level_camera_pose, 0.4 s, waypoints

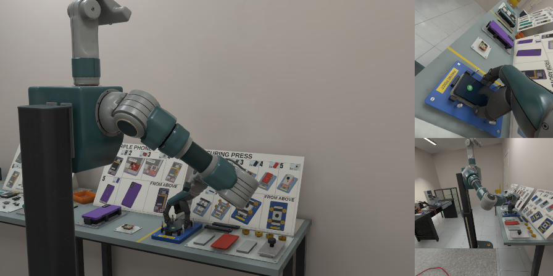R -110 530 1468, 0 100 0, -90 0 43, 51, tips 15 14 124, 24 80 125, 6 80 125, -10 43 56, -22 41 51. Base. Camera 561, 0 14 99, 100 0 0
R473633617500600500410500543051t500500500i500500500m500500500r500500500l500500500 B500500500

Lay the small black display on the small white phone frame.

R473633617500600500410500543056t500497500i500503500m500503500l501500501
